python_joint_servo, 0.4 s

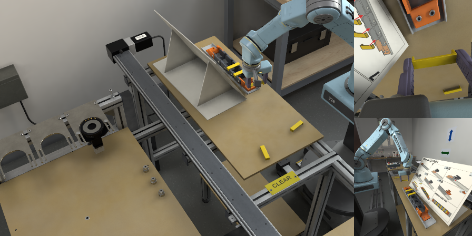R joints 3 41 -41 118 37 44 12, 437 -244 74, 3 0 -100, -98 19 -3, 58. Torso joints 521. Base. Camera 1260 767 1272, -30 -62 -73, -86 50 -7
arm.servo_j([0.046, 0.724, -0.724, 2.059, 0.643, 0.764, 0.213])
arm.gripper.move(0.058)
torso.move(0.521)
base.move(0.000, 0.000, 0.000)

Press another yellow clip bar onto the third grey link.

arm.servo_j([0.361, 0.819, -0.670, 1.798, 0.525, 0.907, -0.024])
arm.gripper.move(0.048)
